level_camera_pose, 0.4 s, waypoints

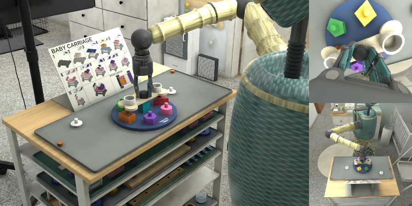R -60 753 1515, 0 100 0, 99 0 15, 38. Base. Camera 871, -1 47 88, 100 2 0
R485688629500600500599500515038 B500500500

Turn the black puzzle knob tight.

R485688629500600500599500513055
